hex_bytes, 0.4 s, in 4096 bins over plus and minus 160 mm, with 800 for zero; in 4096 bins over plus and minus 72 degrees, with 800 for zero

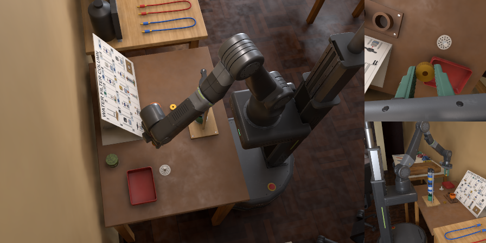R -67 1297 526, -1 100 0, 58 1 -81, 29. Base. Camera 1499, 3 90 43, 100 -3 0

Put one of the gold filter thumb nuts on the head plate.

BCE80955A800800800D6F800800800
